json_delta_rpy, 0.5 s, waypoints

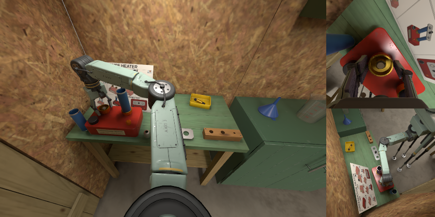R 696 383 909, 0 0 -100, 79 -61 0, 67. Base. Head 5 43. Camera 239 7 1354, 73 6 -68, 9 -100 0

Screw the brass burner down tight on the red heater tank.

{"arm": {"position": {"x": 0.1, "y": 0.1, "z": -0.1}, "rotation": {"roll": 0.0, "pitch": 0.0, "yaw": -0.3}, "grip": 0.43}}
